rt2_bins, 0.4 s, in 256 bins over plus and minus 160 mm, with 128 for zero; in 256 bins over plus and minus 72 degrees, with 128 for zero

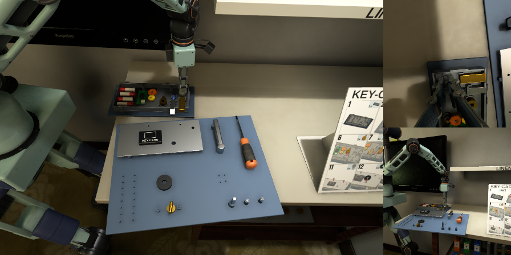R 394 350 52, 0 0 -100, 33 -95 0, 7. Base. Camera 506 -229 613, -7 59 -81, 99 16 3

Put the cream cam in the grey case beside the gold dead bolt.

0 128 128 126 128 128 128 215 128 128 128
